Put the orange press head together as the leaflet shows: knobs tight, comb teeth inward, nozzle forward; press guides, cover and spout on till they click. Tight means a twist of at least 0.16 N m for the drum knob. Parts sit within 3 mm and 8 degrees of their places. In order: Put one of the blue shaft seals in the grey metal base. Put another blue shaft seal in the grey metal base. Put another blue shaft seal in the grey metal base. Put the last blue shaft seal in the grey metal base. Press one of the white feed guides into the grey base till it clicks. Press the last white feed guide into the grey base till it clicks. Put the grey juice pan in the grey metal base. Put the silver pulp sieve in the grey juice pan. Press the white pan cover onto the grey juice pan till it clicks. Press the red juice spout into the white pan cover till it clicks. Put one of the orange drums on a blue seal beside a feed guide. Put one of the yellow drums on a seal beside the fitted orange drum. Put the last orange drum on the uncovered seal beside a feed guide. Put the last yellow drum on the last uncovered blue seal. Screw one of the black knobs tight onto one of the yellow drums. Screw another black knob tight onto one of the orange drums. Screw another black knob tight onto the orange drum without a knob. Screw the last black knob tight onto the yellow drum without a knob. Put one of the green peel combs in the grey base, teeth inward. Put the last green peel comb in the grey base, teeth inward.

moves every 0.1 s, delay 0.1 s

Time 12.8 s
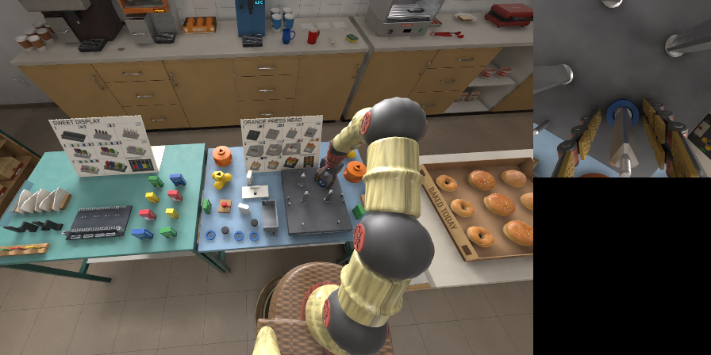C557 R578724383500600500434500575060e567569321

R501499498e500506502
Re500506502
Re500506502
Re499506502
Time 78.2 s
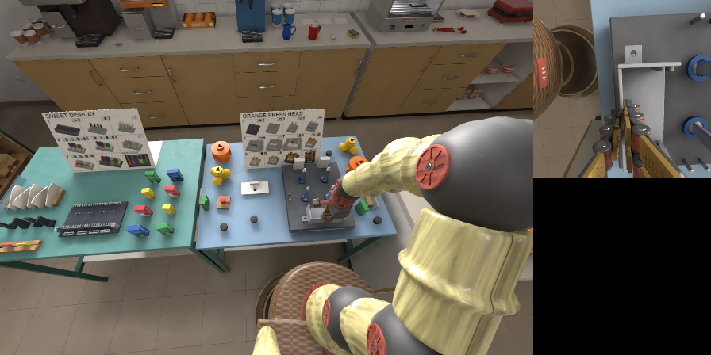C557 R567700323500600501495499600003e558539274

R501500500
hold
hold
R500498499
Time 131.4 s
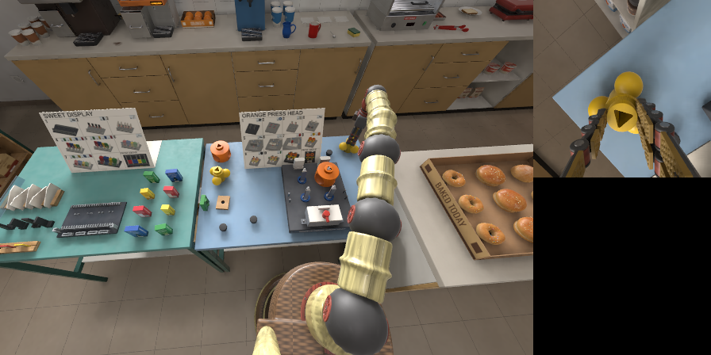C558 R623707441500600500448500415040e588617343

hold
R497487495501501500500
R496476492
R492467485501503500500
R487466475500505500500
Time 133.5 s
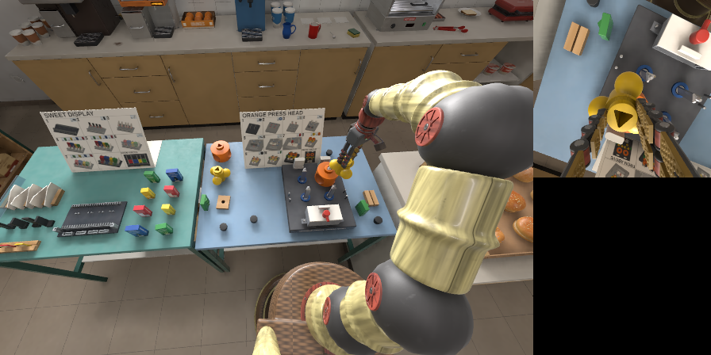C557 R586665372501600501412501452040e564540287

R480498462499508501500
R486504474499506500500
R493506487499503500500
R498503495
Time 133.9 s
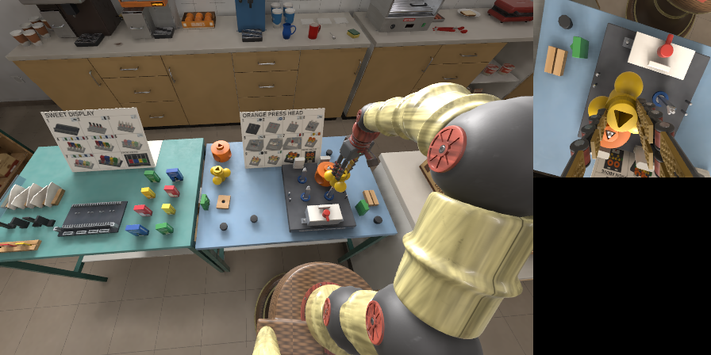C557 R579666359501600501408501461040e560535276

Re503491512
Re502491512
Re502491512
hold
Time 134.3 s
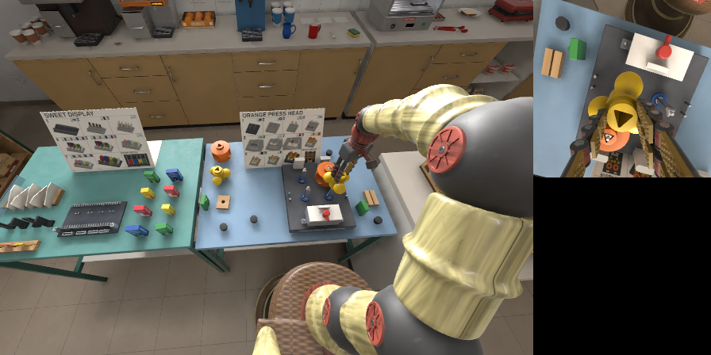C557 R578667358500600500408501461040e559535275

hold
R502497501
hold
hold
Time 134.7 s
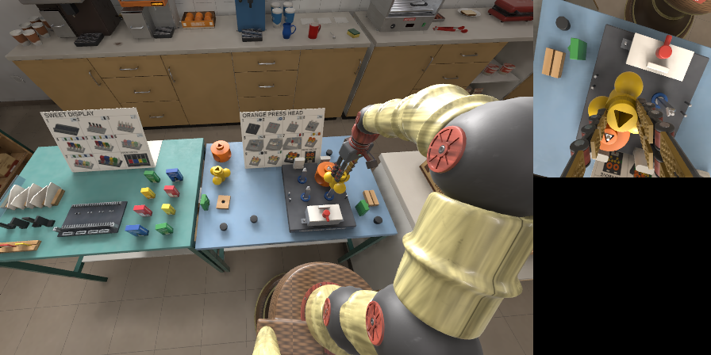C557 R579667359501600500408501461040e559535275

hold
R501506499
R501514500499500500500
R501516500
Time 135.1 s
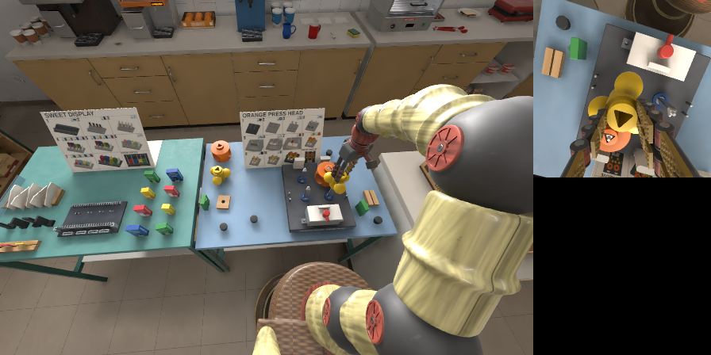C557 R579669359501600500408501461040e560535276

R501513500
R501512499
R500512498
R500507498
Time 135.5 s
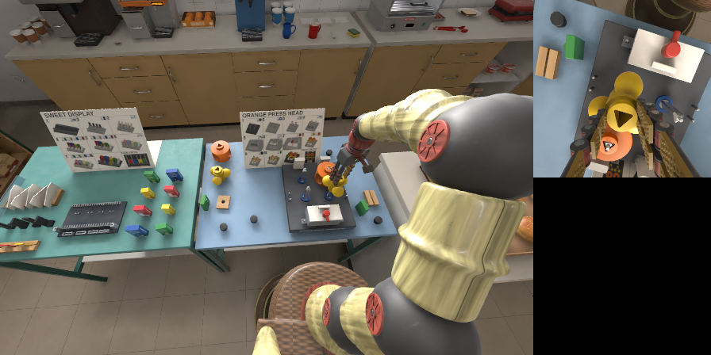C557 R579676359500600499408500461040e561538280

hold
hold
R500506499
R500515499
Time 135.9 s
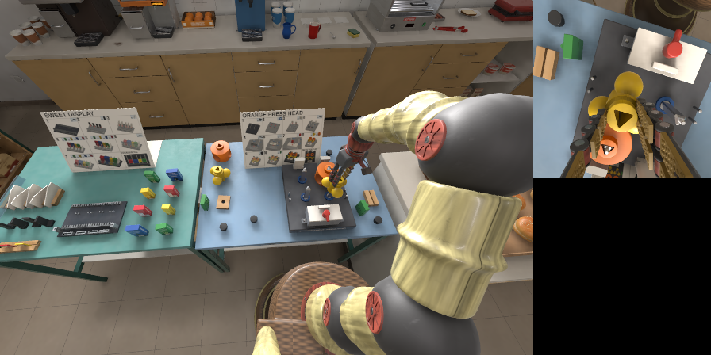C557 R579678359500600499408500461040e561539282

R500522499
R501522499
R501521498
R500518498
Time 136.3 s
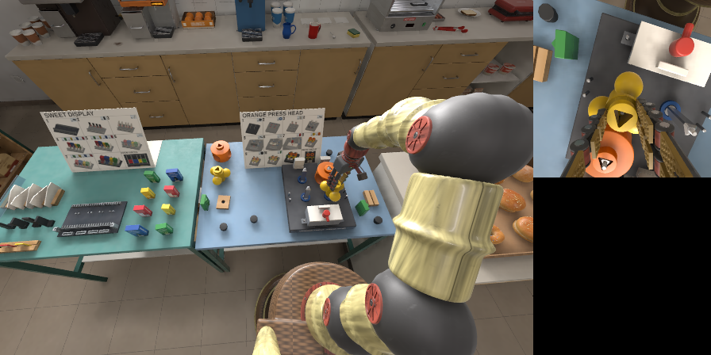C557 R579688359500600499408500461040e562542287

R500514498
R500509498
R501503499
hold
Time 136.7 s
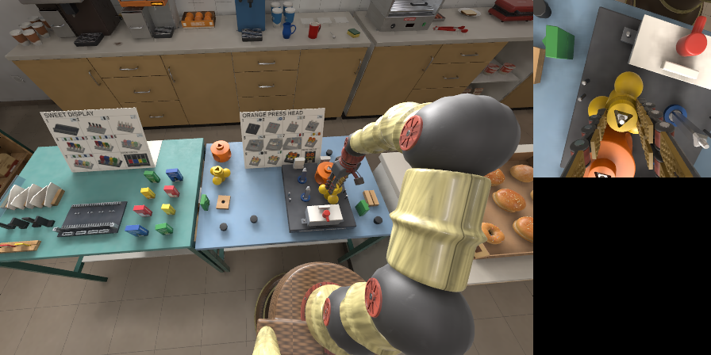C557 R579694359500600499408500461040e563545291

hold
R500499499500500500515
R500498498
hold
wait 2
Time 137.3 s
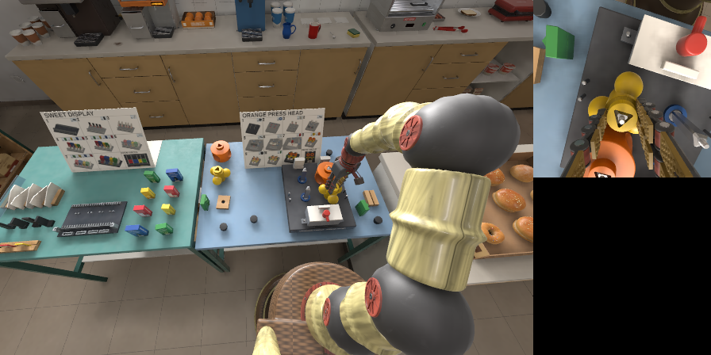C557 R579694359500600499408500461040e563545291

hold
hold
hold
R500486499
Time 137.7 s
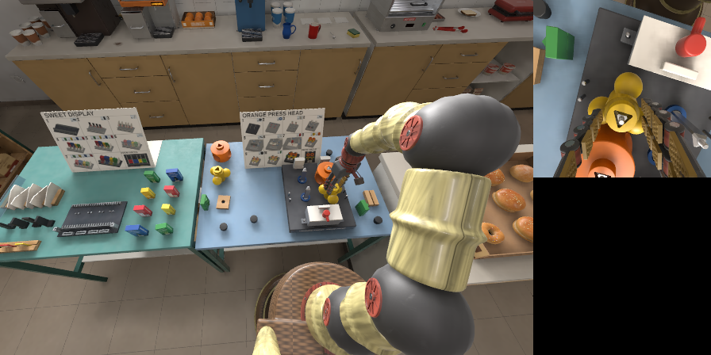C557 R579693359500600499408500461056e563545291

R500475499
R501469499
R500474498
R500483500
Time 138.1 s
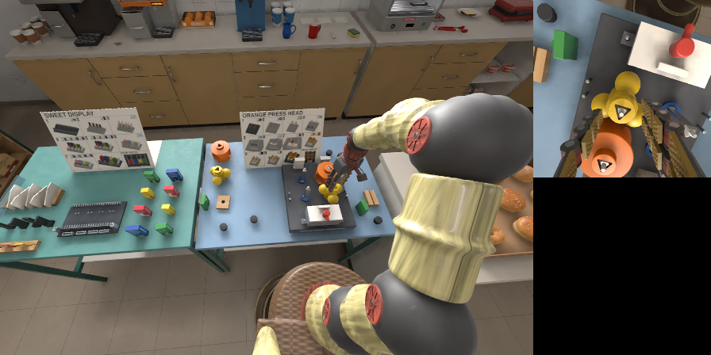C557 R579686358500600499408500461056e562542286

hold
R501499500
hold
hold
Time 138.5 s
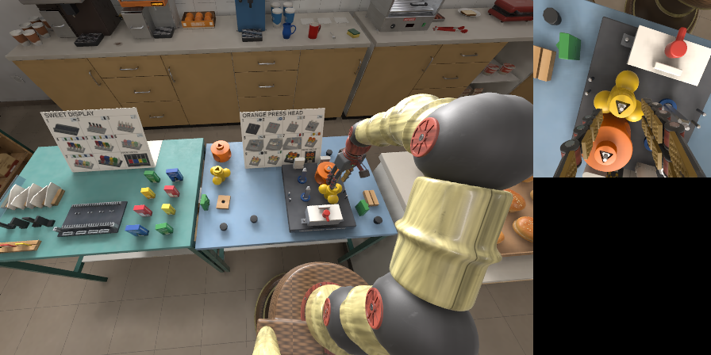C557 R579682359500600499408500461056e562540284

hold
B501504500
B502517500
B504532500
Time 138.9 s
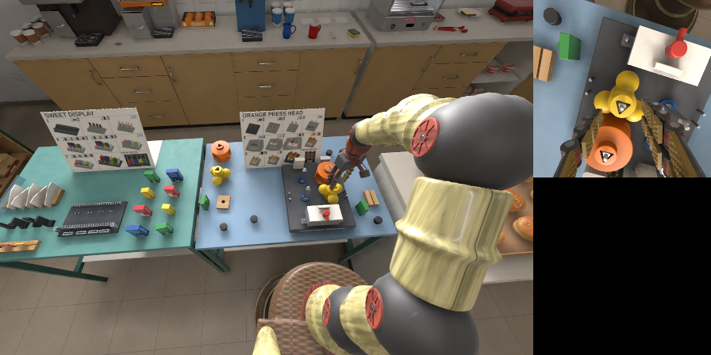C557 R579682359500600499408500461056e561540285

B505540500
B505538500
B504528500
hold
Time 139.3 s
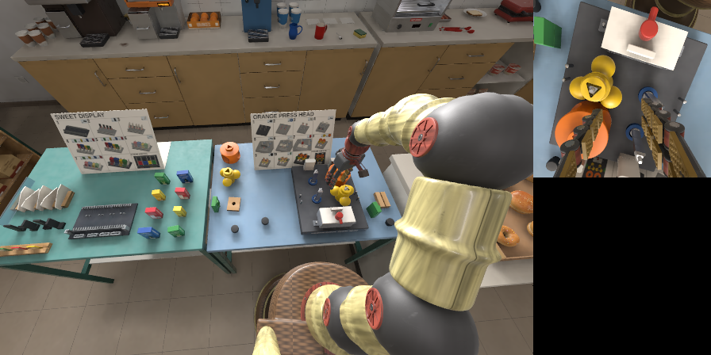C557 R579682359501600499408500461056e563540284

hold
hold
hold
hold
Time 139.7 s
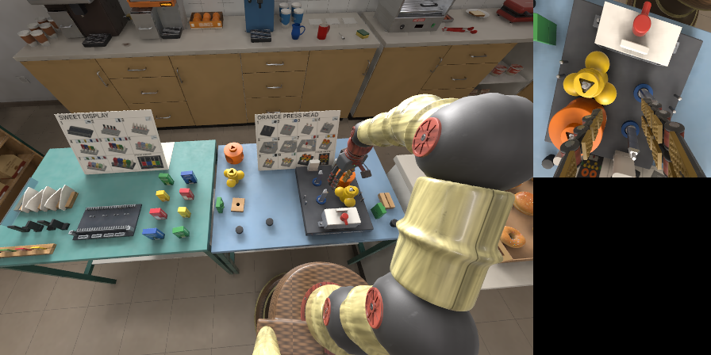C557 R580682359500600499408500461056e561540284

hold
hold
hold
R490498505500500500506
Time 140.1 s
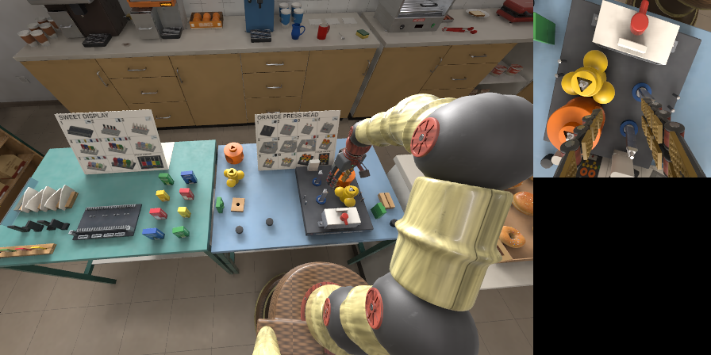C557 R579682359501600499408500461056e562540284

R477498512
R463498520
R455498525
R451497527
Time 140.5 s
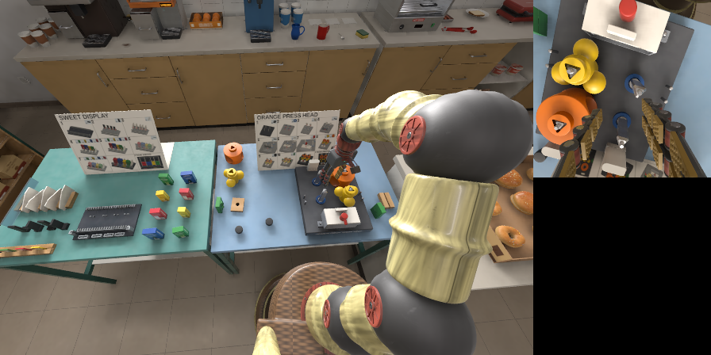C557 R570682364501600499408500461059e558541288

R451498526
R451498526
R451497526501500502500
R451497526
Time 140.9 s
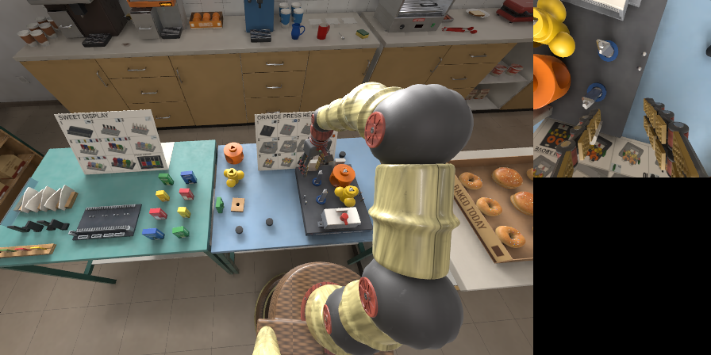C557 R550681376502600498408501461062e550545295

R452497526
R452498527
R452497527
R452498526
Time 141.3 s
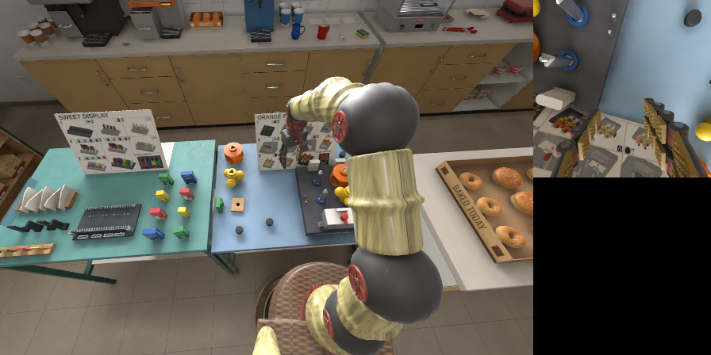C557 R529681388501600499408501461062e542550303

R452497526
R452497526
R452497527
R452498527
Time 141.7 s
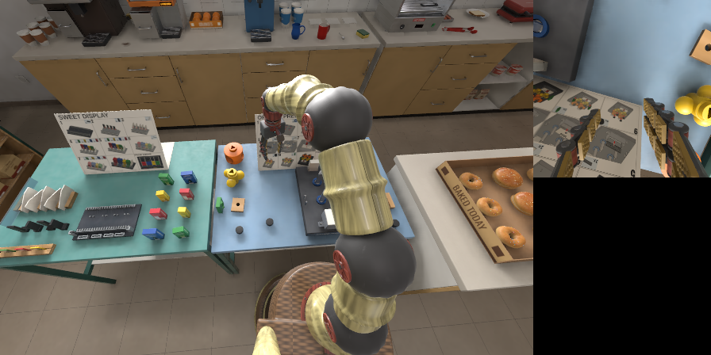C557 R508680399501600499408501461062e532557312

R452498526
R452499526
R453502525
R456513524
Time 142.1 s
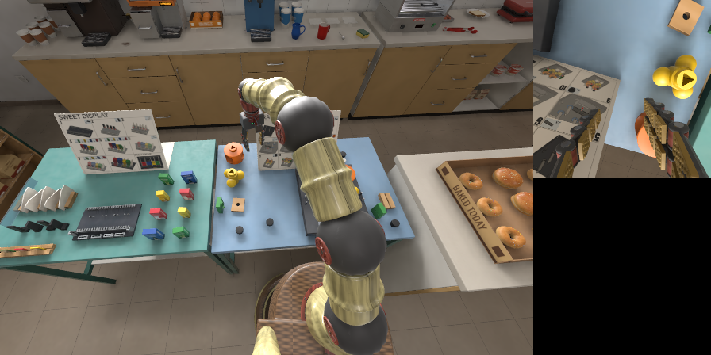C558 R488680411501600499408500461062e522568321

R459525522
R462532521
R464530520
R470524517
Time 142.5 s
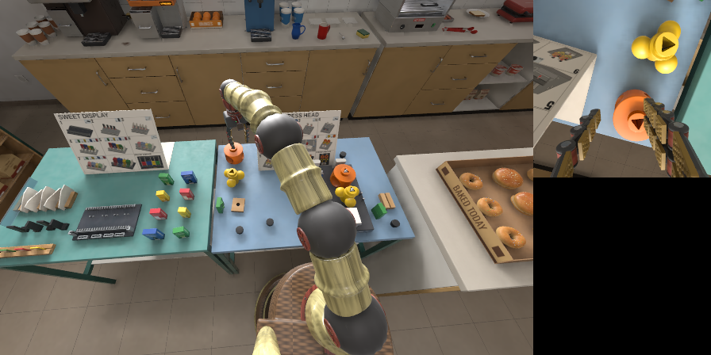C558 R470690422501600498408501461062e511588330

R479517511
R491508505
hold
hold
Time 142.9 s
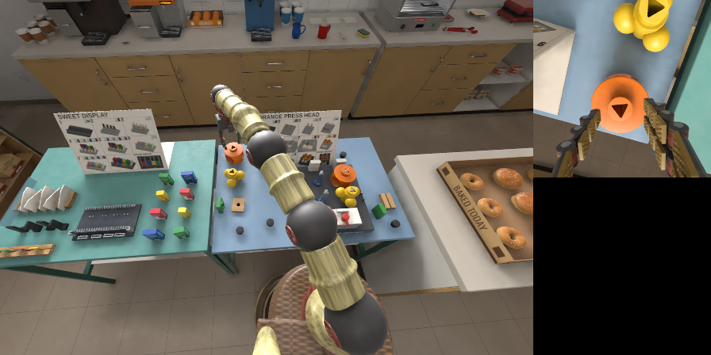C558 R460698427501600499408501461062e506604335

R502497498501500501500
R501499498
hold
hold
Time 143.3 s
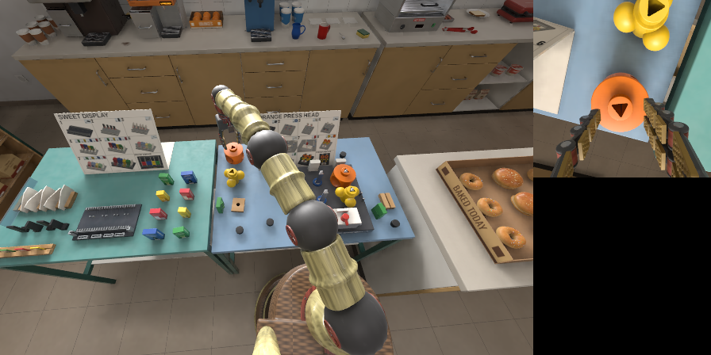C558 R460698428500600500408500461062e505603335

hold
hold
R503497497
hold
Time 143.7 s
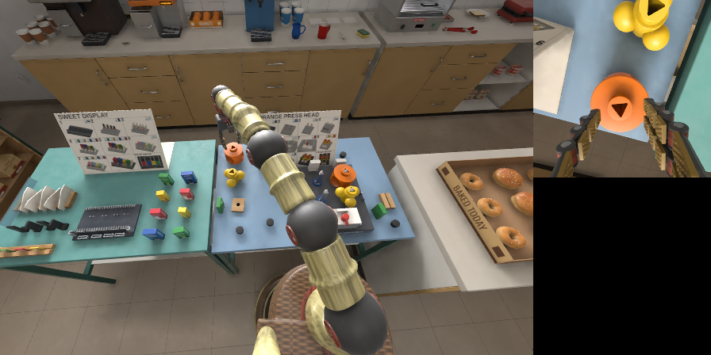C558 R460698427500600500408500461062e506603335

hold
R501498498
hold
R501504499
R502514500501499500500
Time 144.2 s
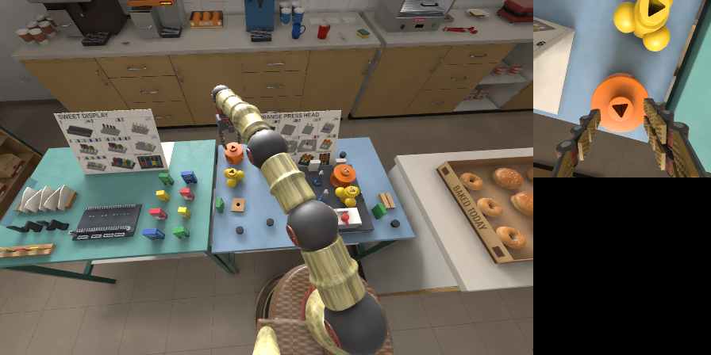C558 R460698427500600500408500461062e506603335

R503521500
R503519499
R502512499
hold
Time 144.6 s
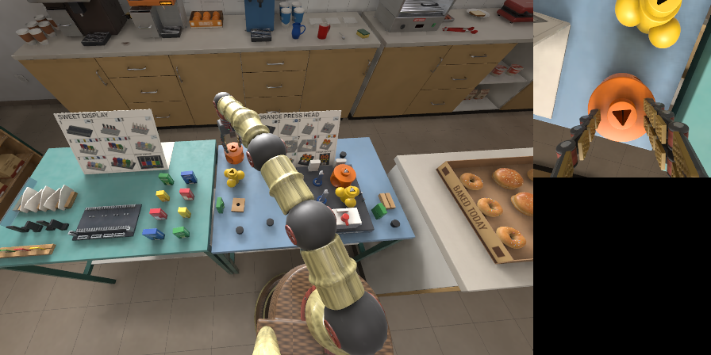C558 R460707428500600500408500461062e505607336

R501498498
R501498498500500500470
hold
hold
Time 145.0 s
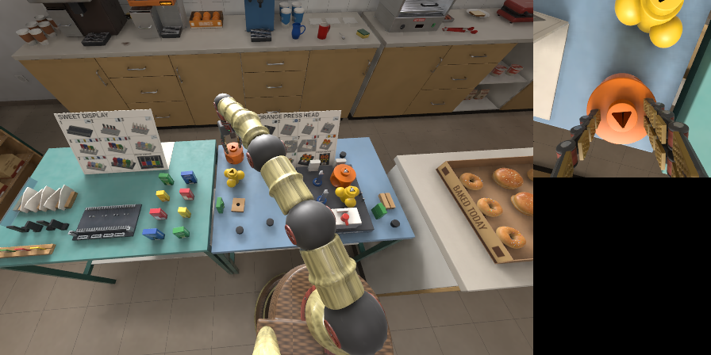C558 R460708428500600500408500461062e505608336

hold
hold
hold
hold
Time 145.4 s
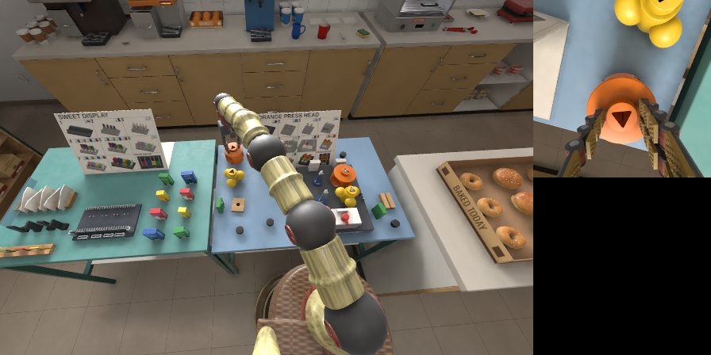C558 R460707428500600500408500461044e505609336

hold
hold
hold
hold
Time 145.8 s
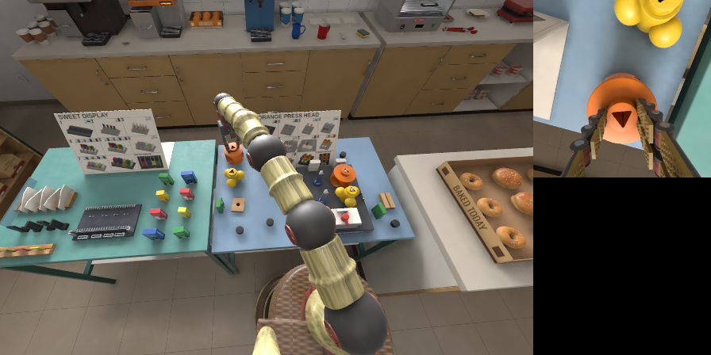C558 R460707428500600500408500461041e505609336

hold
R502487497
R504473496
R508455495501501501500
R514444492
R519442490500502500500
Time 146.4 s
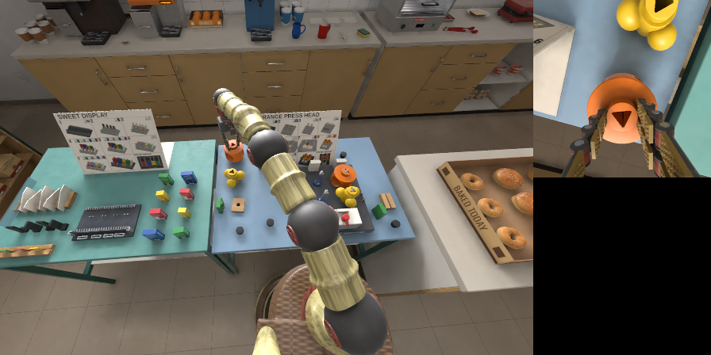C558 R462699427500600500408500461041e507600333

R521444490
R520447491499502500500
R519447491499502500500
R520447490500502500500
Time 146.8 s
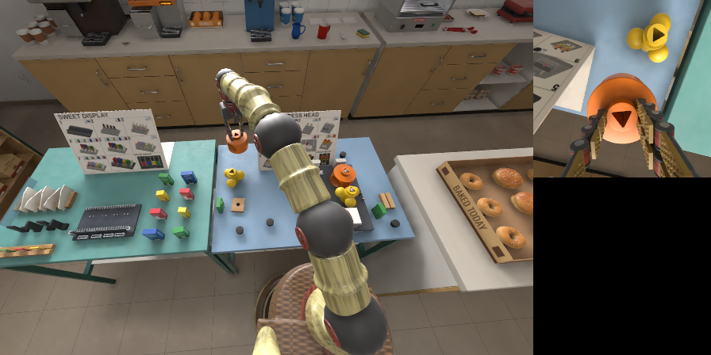C558 R469676424500600501407500463041e512583329

R522446489500502500500
R524447488500503500500
R528453486500503500500
R537470483500504499500
